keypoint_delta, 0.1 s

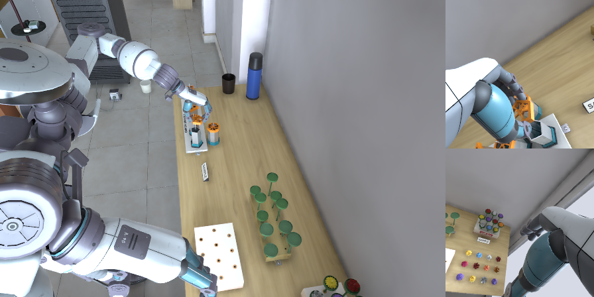R -94 485 177, 0 100 0, 99 0 -12, 119, tips 21 -14 152, 30 130 154, 6 130 155. L -111 898 1055, 1 100 0, -99 1 -17, 40, tips 21 -25 153, 34 -86 155, 8 -86 155. Base. Camera 1931, 0 72 69, 100 0 0

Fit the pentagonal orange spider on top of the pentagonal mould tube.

R500500500501500500501500500t500500500i500500500 L485515506512499503483501497t501486497i499508498m500506498 B500500500
